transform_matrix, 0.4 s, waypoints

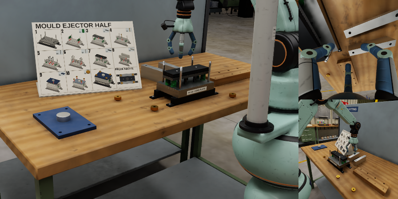R 519 -71 1048, 0 1 -100, 70 -71 -1, 74, tips 0 -47 147, 38 22 147, -38 22 147. Base. Camera -540 973 1380, 72 -60 -35, -63 -78 4
matrix: 0.709 0.705 -0.001 0.519 0.705 -0.709 0.009 -0.071 0.006 -0.007 -1.000 1.048; gripper: 0.074; thumb: 0.000 -0.047 0.147; index: 0.038 0.022 0.147; middle: -0.038 0.022 0.147
base: 0.000 0.000 0.000

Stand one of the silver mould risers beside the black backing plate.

matrix: 0.952 0.308 -0.001 0.577 0.308 -0.952 -0.001 -0.117 -0.001 0.001 -1.000 1.030; gripper: 0.069; thumb: 0.000 -0.042 0.147; index: 0.037 0.021 0.147; middle: -0.037 0.021 0.147
